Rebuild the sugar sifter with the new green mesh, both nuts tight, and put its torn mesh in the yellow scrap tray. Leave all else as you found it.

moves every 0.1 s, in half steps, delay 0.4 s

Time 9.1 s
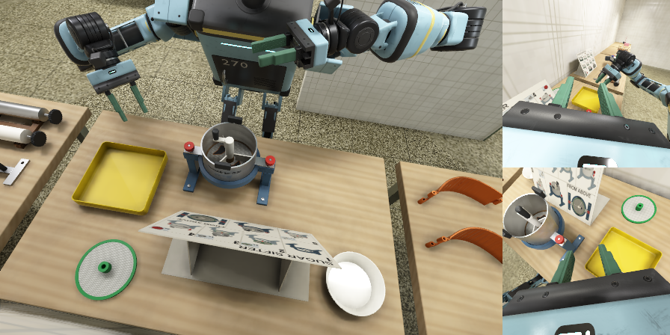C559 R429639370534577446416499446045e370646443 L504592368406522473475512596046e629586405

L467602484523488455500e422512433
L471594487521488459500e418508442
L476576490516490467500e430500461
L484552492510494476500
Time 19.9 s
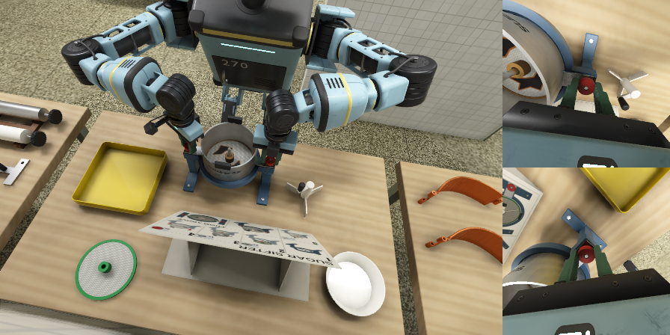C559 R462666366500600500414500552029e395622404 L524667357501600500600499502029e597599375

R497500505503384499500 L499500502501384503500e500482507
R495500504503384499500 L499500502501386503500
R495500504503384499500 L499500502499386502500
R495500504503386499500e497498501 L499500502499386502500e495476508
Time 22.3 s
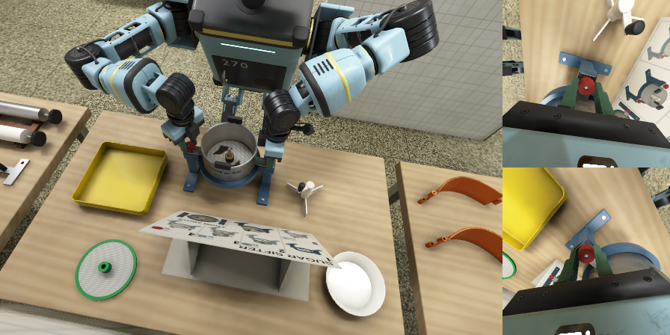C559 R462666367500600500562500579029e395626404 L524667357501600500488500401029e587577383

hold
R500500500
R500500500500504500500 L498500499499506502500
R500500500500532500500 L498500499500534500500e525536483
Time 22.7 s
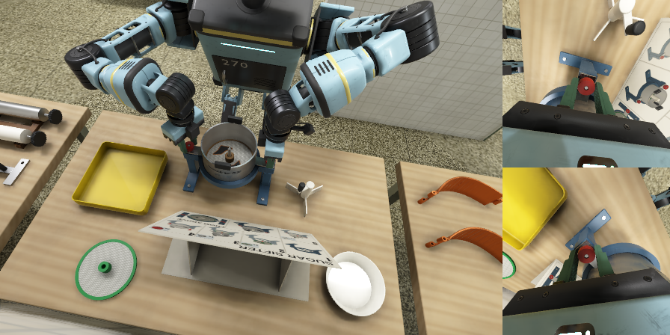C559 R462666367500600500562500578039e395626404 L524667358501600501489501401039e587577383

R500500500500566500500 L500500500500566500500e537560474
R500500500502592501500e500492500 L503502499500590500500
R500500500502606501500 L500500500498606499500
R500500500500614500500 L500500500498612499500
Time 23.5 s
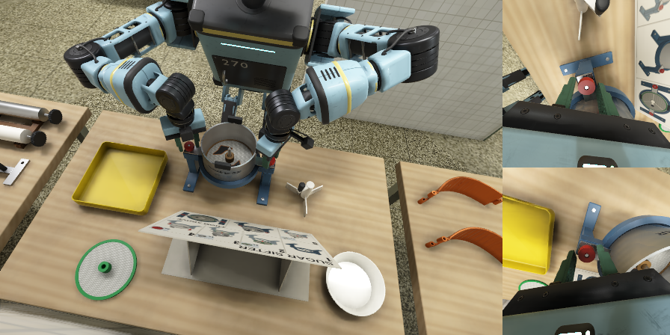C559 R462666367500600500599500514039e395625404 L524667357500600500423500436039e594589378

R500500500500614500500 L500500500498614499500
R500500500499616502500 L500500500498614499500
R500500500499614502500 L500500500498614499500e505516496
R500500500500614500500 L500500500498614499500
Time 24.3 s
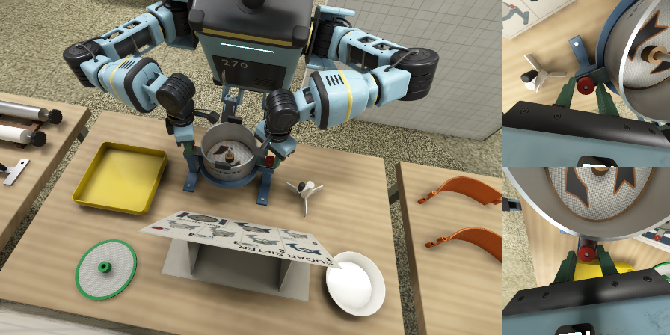C559 R462666367500600500500500400039e395624404 L524667357500600499448500585039e598598375

R500502500500614500500 L500502500498614499500e504512498
R498500499500614500500 L500500500498614499500
R500500500499616502500 L500500500498614499500
R500500500499616502500e500492500 L500500500500614500500e499514497
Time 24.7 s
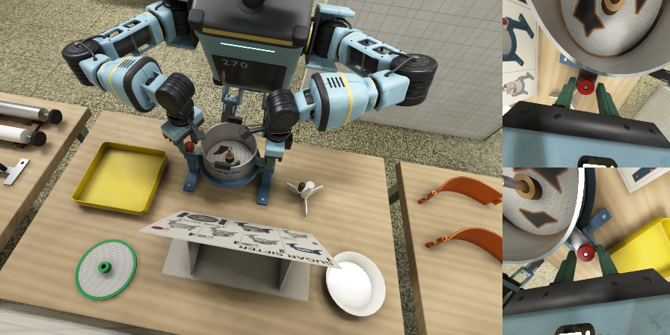C559 R462666367500600500424500435039e395623404 L524667357500600500531500595039e599602374

R500500500500614500500 L500500500499614497500
R500498500500614500500 L500500500498614499500
R500498500500614500500 L499500502500614500500e501510498
R500500500502614501500 L500500500498614499500
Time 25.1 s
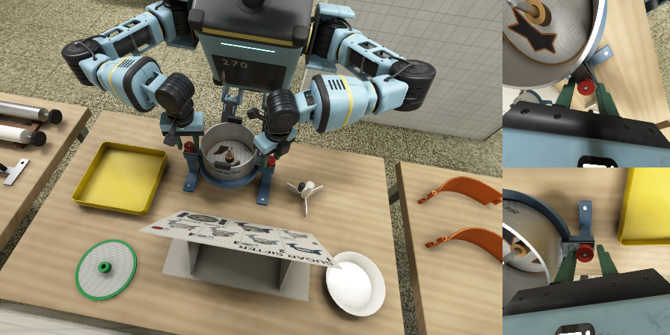C559 R462666367500600500401500516039e395622404 L524667357500600500592500539039e599605374

R500500500502612501500e500494500 L500500500498612499500
R500500500500600500500 L500500500499600497500
R500502500499582502481 L500500500499582497481
R500502500500548500500 L500500500500548500500
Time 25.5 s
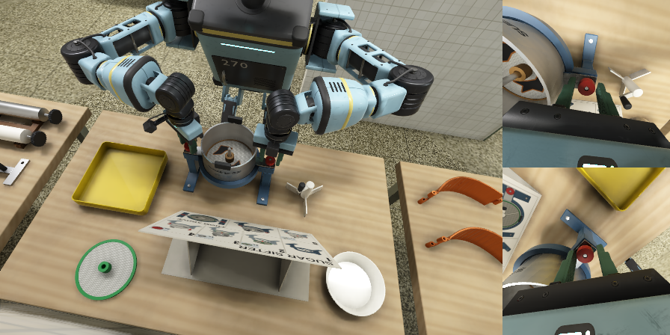C559 R462666367500600500447500585039e395622404 L524667358500600500590501456039e599607373

R500500500500516500500
hold
L499500502500500500500
hold
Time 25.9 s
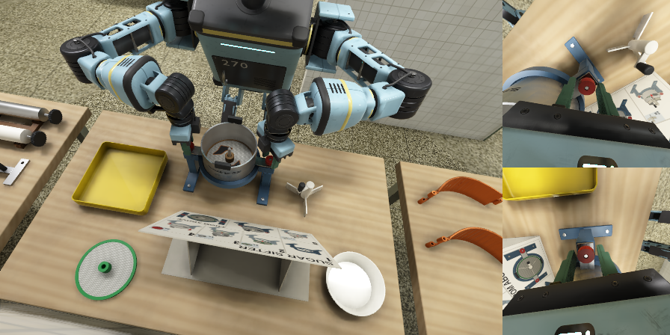C559 R462666367500600500512500599039e395621405 L524667357501600500542500409032e599610373

hold
hold
R502500501500494500500 L499500502500494500500
R502500501500466500500 L499500502500466500500e499490502
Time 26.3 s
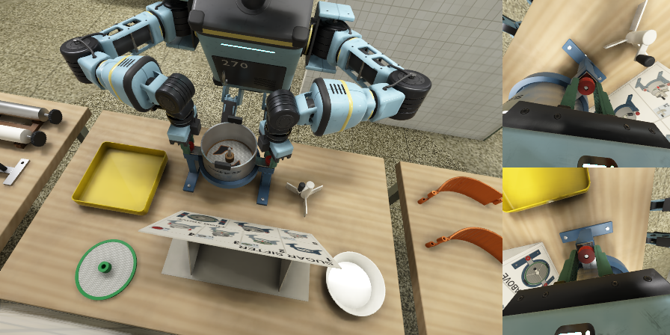C559 R462666367500600500515500599029e395621405 L524667357500600500539500408029e599610373

R502500501500434500500 L499500502502434501500
R501500503500408500500 L499500502502408501500
R501500503501392498500e500500500 L499500502502392501500e499488502
R501500503501386498500 L499500502502386501500
R501500503501384498500 L499500502501386503500e502486504
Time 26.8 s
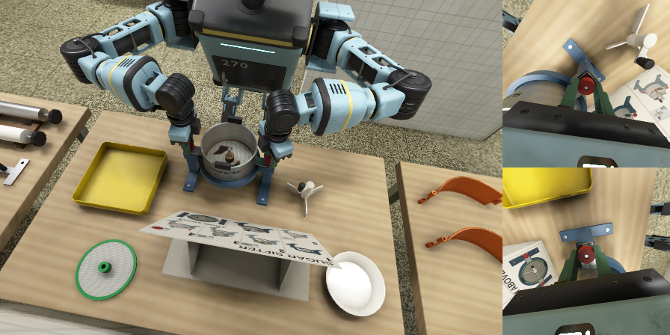C559 R462666367500600500498500600029e395621404 L524667357500600500554500416029e599608373

R500500504501384498500 L499500502501386503500
R500500504501384498500 L499500502501386503500
R500500504501384498500 L499500502501386503500e504486505
R499500506501382498500 L499500502501384503500
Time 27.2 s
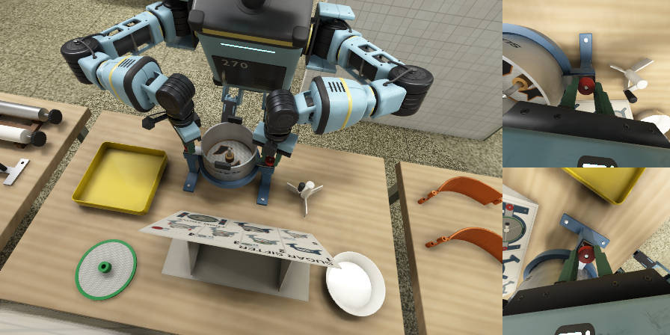C559 R462666366500600500428500569029e395622404 L524667357501600500598499481029e599606373

R497500505501384498500 L499500502501384503500
R497500505503384499500e496500502 L499500502500386504500e504488505
R495500504503384499500 L499500502501386503500
R495500504503384499500 L499500502499386502500e497482505
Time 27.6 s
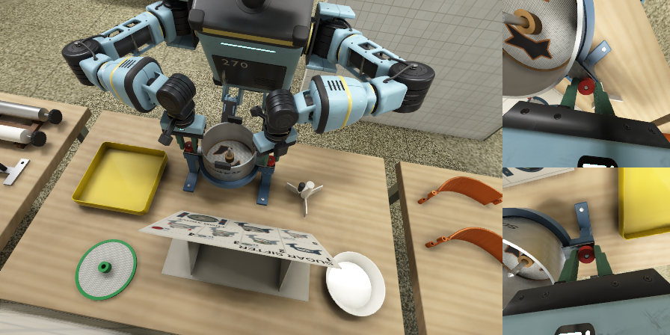C559 R462666366500600499401500490029e395623404 L524667357501600500579499561029e598603374

R495500504503384499500 L499500502499386502500
R493500503502384501500 L499500502499386502500e499480506
R493500503502386501500 L499500502500386500500
R493500503502386501500 L499500502502386501500
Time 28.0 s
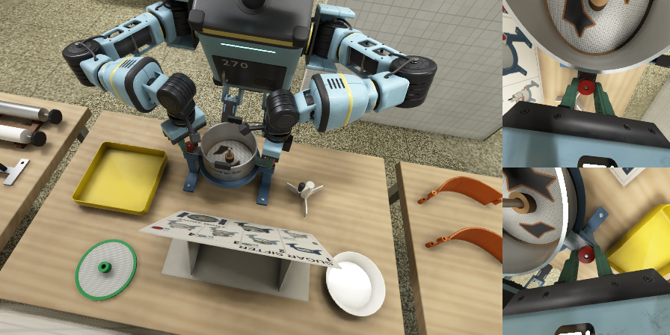C559 R463666366500600499443499418029e395624404 L524667357500600500505500600029e598600375

R494500501502384501500 L499500502502386501500e494480506
R493500500502384501500 L499500502502386501500
R493500500502384501500e500496500 L499500502502386501500
R494500499502384501500 L499500502501386503500
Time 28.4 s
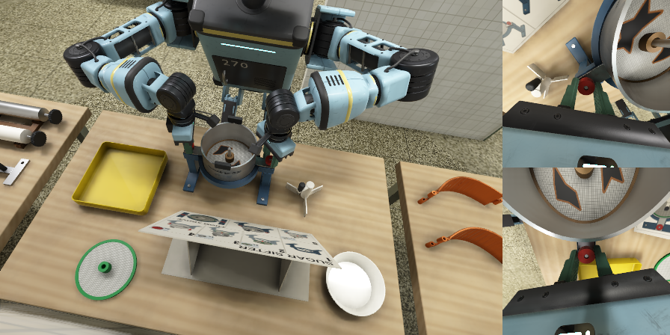C559 R463666367500600499525499403029e395625404 L524667357500600500427500569029e597596376

R496500500502386501500 L499500502501384503500e496476510
R496500500500386500500 L499500502501384503500
R497500498500384500500 L499500502501386503500
R497500498500386500500 L499500502501388503500e491474511
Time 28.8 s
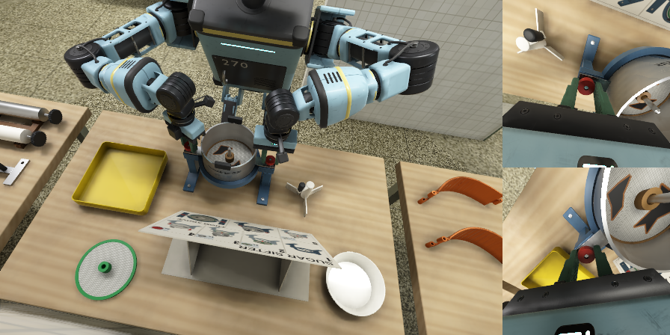C559 R462666367501600500590499456029e395625404 L524667357501600500400501490029e595592377

R498500499500400500500 L499500502501400503500
R498500499500418500500 L499500502501418503500
R498500499500452500500 L499500502501452503500
R500500500500482500500
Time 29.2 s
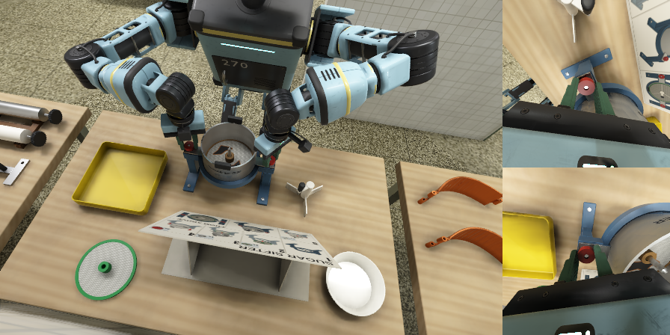C559 R462666367500600500592500539029e395626404 L524667357501600500443500418029e593586379

hold
hold
R500500500500502500510 L499500502500502500510
hold
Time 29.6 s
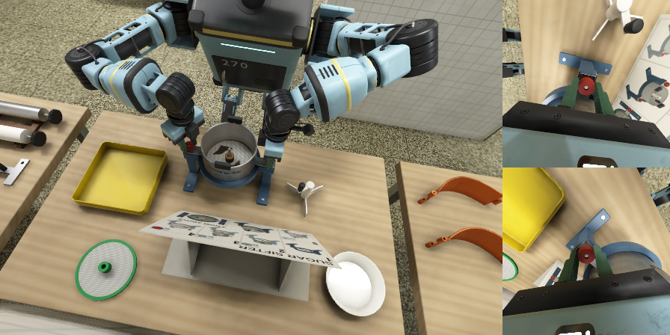C559 R462666367500600500562500578029e395626404 L524667357500600500488500401029e592584380

hold
hold
R500500500500504500500 L500500500500506500500
R500500500500532500500e500492500 L500500500500532500500
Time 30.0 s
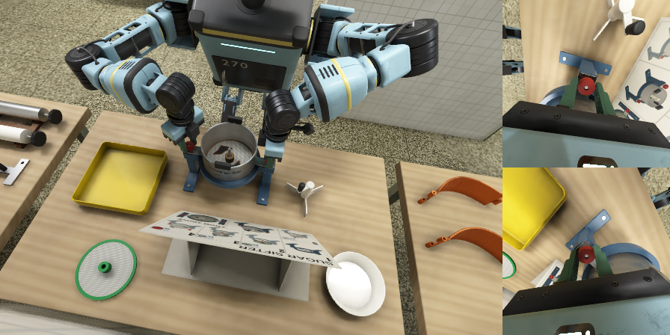C559 R462666367500600500562500578039e395626404 L524667358501600500488500401039e592584380

R500500500500566500500 L500500500500564500500
R500500500500592500500 L500500500500592500500
R500500500500606500500 L501500498498608499500e510520492
R500500500500612500500 L498500499498612499500
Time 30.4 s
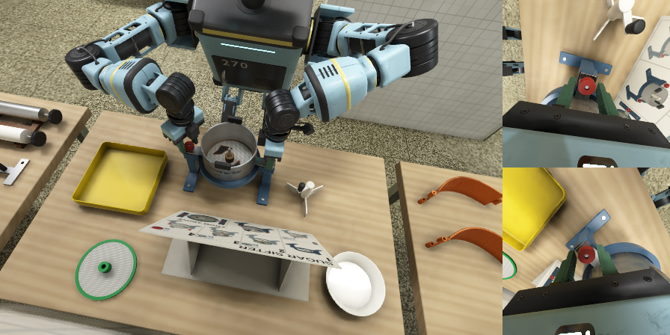C559 R462666367500600500566500575039e395626404 L524667358501600500483500401039e592584380

R500500500500614500500 L500500500498614499500
R500500500500616500500 L500502500500614500500e507522493
R500500500500616500500 L500500500500614500500
R500500500500614500500e500492500 L500500500498614499500
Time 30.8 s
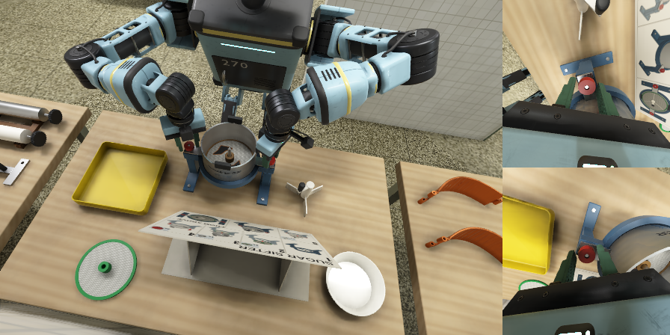C559 R462666367500600500599500515039e395625404 L524667357500600500423500436039e594589378

R498500499501614503500 L500500500498614499500
R498500499499614502500 L500500500498614499500e508518495
R500500500500614500500 L500500500498614499500
R500500500500614500500 L499500502501614498500
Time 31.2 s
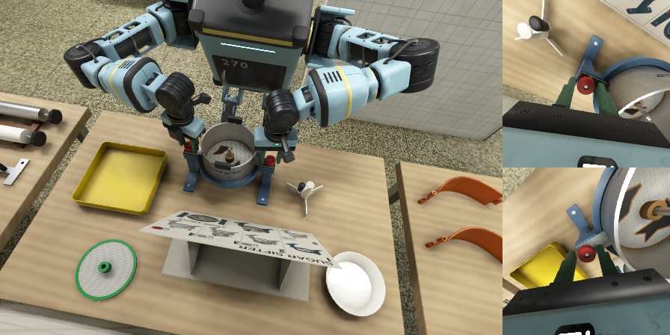C559 R462666367501600500575499434039e395625404 L524667357500600500401500516039e596594376

R500500500500614500500 L500502500501614498500e503518495
R500500500499614502500 L501500498498614499500
R500500500499614502500e500490500 L500500500498614499500e504512498
R502500501500614500500 L500500500500614500500
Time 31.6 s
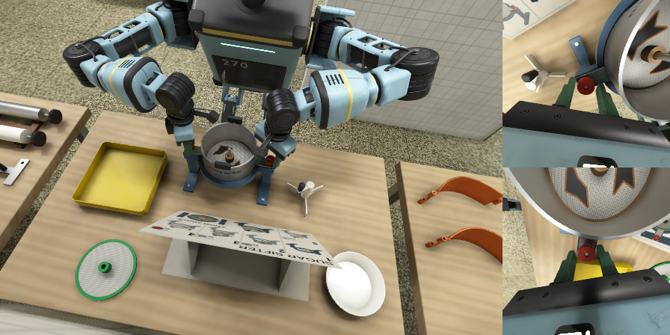C559 R462666367500600500499500400039e395624404 L524667358500600500448500585039e598599375

R500500500500614500500 L500500500500614500500
R500500500500614500500 L500500500498614499500e504512498
R500500500501614503500 L500500500498616499500
R499500502501614503500 L500500500499616497500
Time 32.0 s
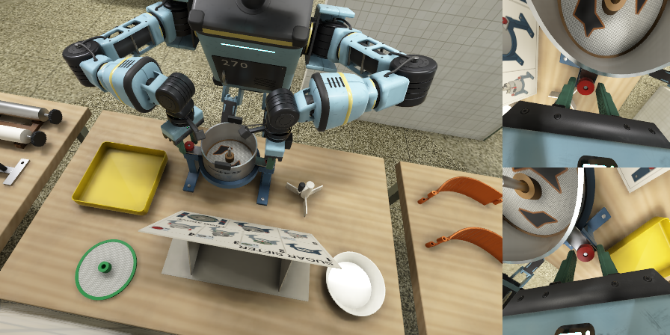C559 R462666367500600500424500435039e395623404 L524667358500600500530500595039e598602374

R500500500500616500500 L500502500501614498500e498512496
R500500500500616500500 L500500500500614500500
R500500500499614502500e500490500 L500500500498614499500
R500500500499614502500 L500500500498614499500e499512497
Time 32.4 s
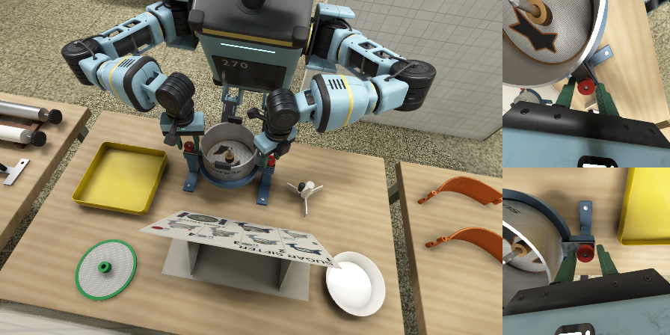C559 R462666367500600500401499515039e395623404 L524667358500600500592500539039e599605374

R500498500500612500500 L499500502500612500500
R500500500500600500500 L500500500500600500500e502506501
R500502500500582500481 L501502498498582499481
R500500500500548500500 L500500500498548499500
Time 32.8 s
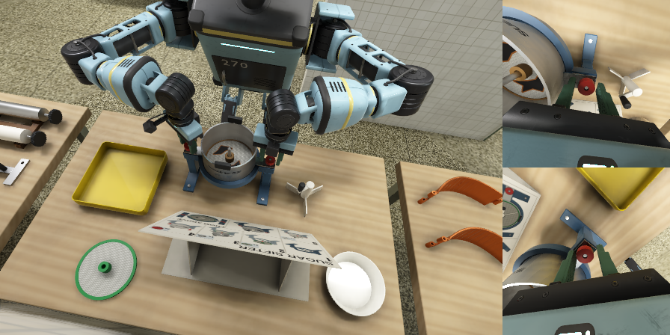C559 R462666367500600500447500585039e395621404 L524667357500600500590500456039e599608373

hold
L499500502
R499500502502494501500 L499500502500494500500
R499500502502466501500 L499500502500466500500
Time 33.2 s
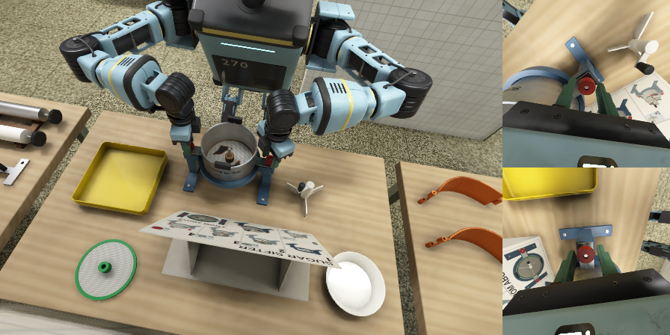C559 R462666367500600500512500599030e395620405 L524667357500600500542500409029e599609373

R499500502500434500500 L499500502502434501500
R499500502501408498500 L499500502502408501500e501488503
R501500503501392498500 L499500502502392501500
R501500503500386500500 L499500502502386501500
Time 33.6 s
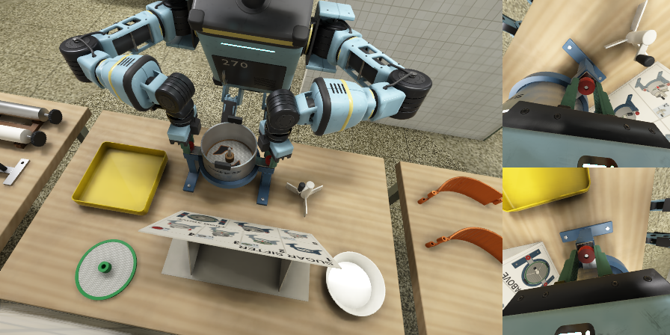C559 R462666367500600500510500599029e395621405 L524667357500600500543500410029e599609373

R501500503500384500500e500500500 L499500502502386501500e501488503
R500500504501384498500 L499500502501386503500
R500500504503384499500 L499500502501386503500e502488504
R498500503503384499500 L499500502501386503500
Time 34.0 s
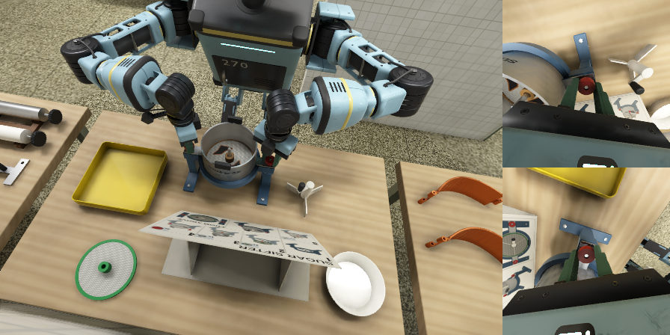C559 R462666367500600500444500583029e395622404 L524667357500600500592500460029e599607373

R497500505501384498500 L499500502501386503500e502488504
R497500505500384500500 L499500502501386503500
R497500505503384499500 L499500502501386503500e501482506
R495500504503384499500 L499500502501386503500
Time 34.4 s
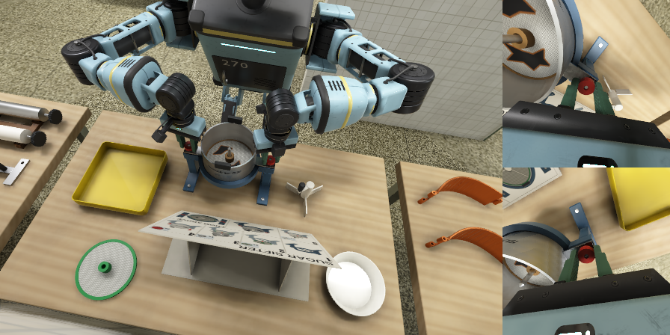C559 R462666366500600500401500511029e395623404 L524667357501600500590499543029e598604374

R495500504500384500500 L499500502499384502500
R495500504502384501500e496498502 L499500502499384502500e499482506
R493500503502386501500 L499500502499386502500
R493500503502386501500 L499500502499386502500
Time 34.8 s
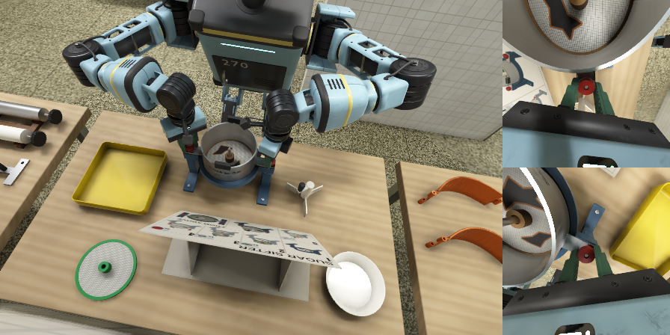C559 R462666366500600499427500432029e395624404 L524667357500600500526500596029e598600374

R494500501502384501500 L499500502500386500500e492480505
R494500501502384501500 L499500502502386501500
R494500501502384501500 L499500502502386501500
R494500501502384501500 L499500502502386501500e491478506
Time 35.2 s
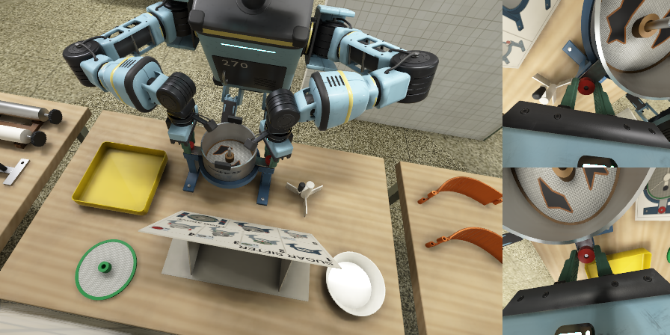C559 R463666367500600499504499400029e395624404 L524667357500600500444500583029e597597375

R496500500502386501500 L499500502502386501500
R496500500502386501500 L499500502502386501500
R496500500500384500500e499498502 L499500502501386503500e492476509
R496500500500384500500 L499500502501386503500
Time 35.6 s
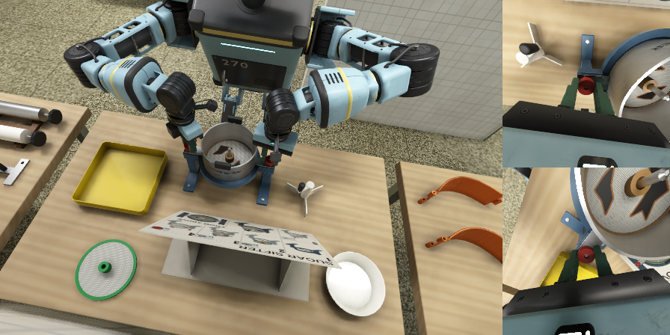C559 R462666367500600499579499438029e395625404 L524667357500600500401500512028e596593377

R497500498502388501500 L499500502501388503500
R498500499502400501500 L499500502501400503500
R498500499500418500500 L499500502501418503500e492480509
R498500499500450500500 L499500502501452503500
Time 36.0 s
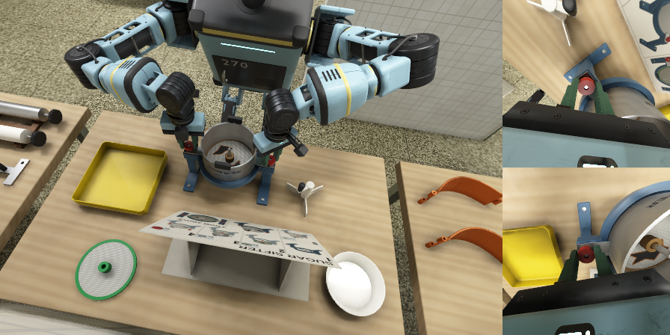C559 R462666367500600500598500519029e395625404 L524667357501600500426500433028e594587378

L499500502500482500500
L499500502500498500500
hold
hold
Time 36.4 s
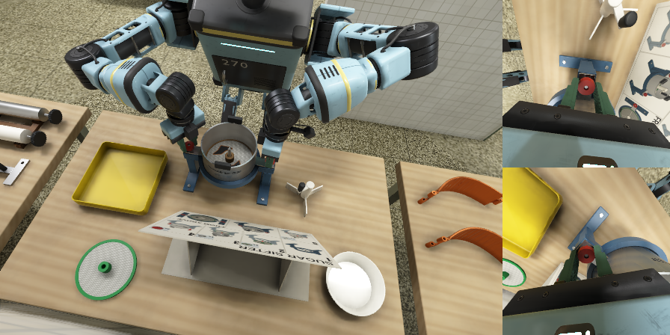C559 R462666367500600500565500576029e396626404 L524667357500600500485500401028e592584380

R500500500500500500510 L499500502500502500511
hold
hold
hold
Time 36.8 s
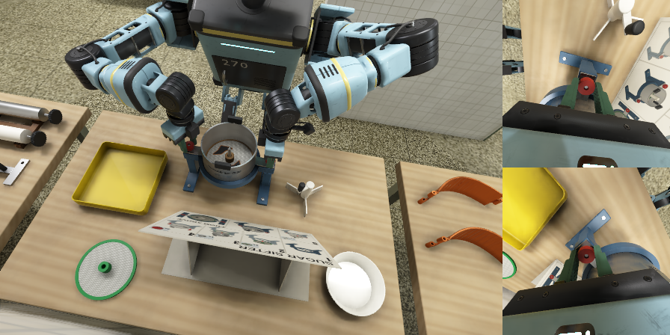C559 R462666367500600500562500578029e396626404 L524667357500600500489500401028e592584380

R500500500500506500500 L500500500500506500500
R500500500500534500500 L500500500500534500500
R500500500500566500500 L500500500500566500500
R500500500500590500500e496492502 L501500498500590500500
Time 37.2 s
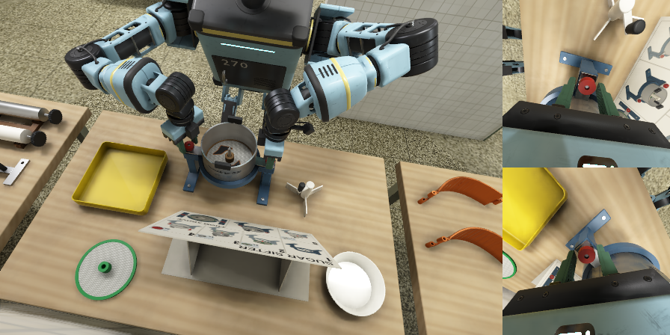C559 R462666367500600500562500578039e396626404 L524667358501600500488500401039e592584380

R500500500500606500500 L501500498498606499500
R500500500500614500500 L500500500498614499500e510522492
R500500500500614500500 L500500500500614500500
R500500500500614500500 L500500500500614500500
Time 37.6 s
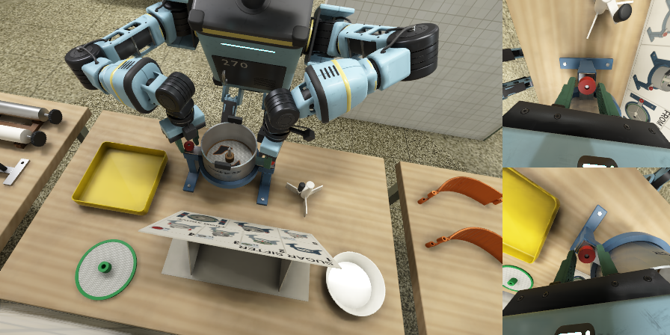C559 R462666367500600500590500544039e395625404 L524667357500600500447501415039e594587379

R500500500499614502500 L500500500498614499500e506518494
R500500500499614502500 L500500500498614499500
R500500500500614500500 L500500500498614499500
R500500500500614500500e499494502 L500500500500614500500e505518496
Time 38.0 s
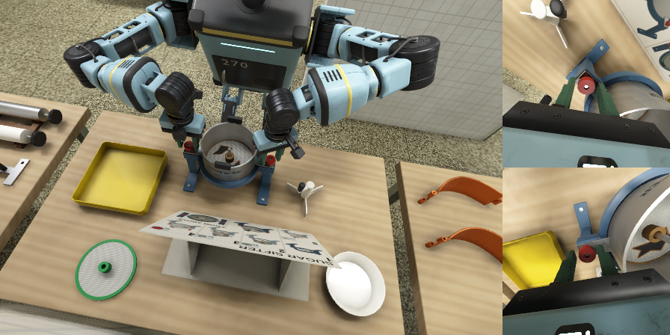C559 R462666367501600500592500462039e395625404 L524667357500600500401500484039e596592377

R500500500500614500500 L500502500500614500500
R500500500500614500500 L500500500498614499500
R500500500500616500500 L500500500498614499500e505516496
R500500500500616500500 L500500500498614499500
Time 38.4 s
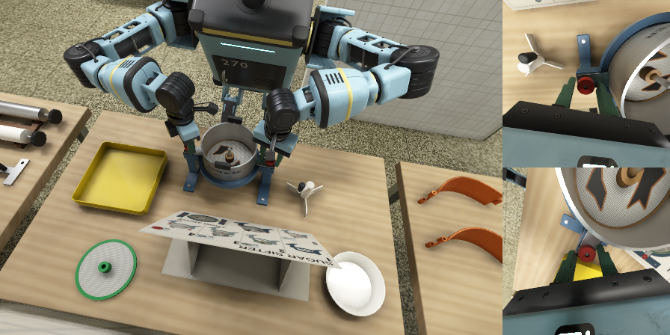C559 R462666367500600500531500405039e395624404 L524667357500600500424500565039e597596376

R500500500499614502500 L500500500498614499500
R500500500501614503500e500490500 L500502500499614497500e502514497
R500500500500614500500 L500500500499614497500
R500500500500614500500 L500500500500614500500
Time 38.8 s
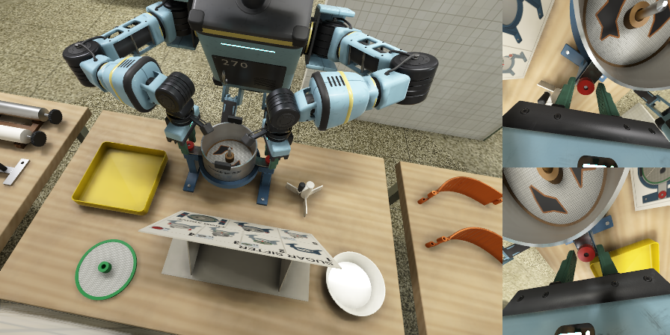C559 R462665367500600500448500415039e395624404 L524667357500600500499500600039e598600375

R500500500500614500500 L500500500500614500500e504514498
R500500500499614502500 L500500500498614499500
R499500502501614503500 L499500502498616499500e501508498
R500500500502614501500 L500502500499616497500
